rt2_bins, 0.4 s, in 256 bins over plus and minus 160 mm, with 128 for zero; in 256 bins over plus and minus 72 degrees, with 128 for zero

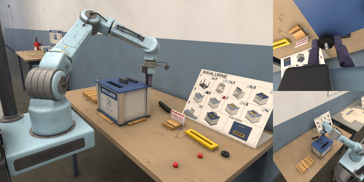R 587 43 1011, 0 0 -100, 29 96 0, 30. Camera -97 -738 1297, 58 76 -31, 80 -60 1

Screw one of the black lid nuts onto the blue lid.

0 126 128 128 128 128 116 113
